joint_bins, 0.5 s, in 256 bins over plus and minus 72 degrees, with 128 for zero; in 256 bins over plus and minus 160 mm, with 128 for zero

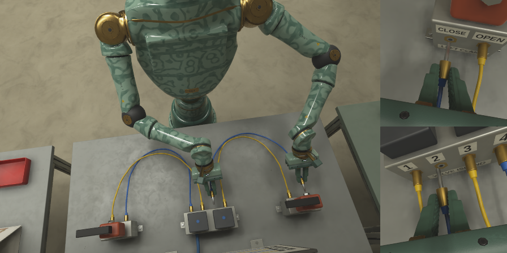R joints 44 4 -64 75 30 -79 -91, 552 20 78, 63 11 -77, 1 -99 -14, 14. L joints 52 58 -78 89 44 -50 -114, 552 387 79, 63 8 -77, 0 -99 -11, 14. Torso joints 474. Base. Camera 707 -40 1083, -41 1 -91, 13 99 -5

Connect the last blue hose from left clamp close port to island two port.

132 123 128 111 135 137 119 0 130 120 126 114 133 133 119 0 128 128 128 128
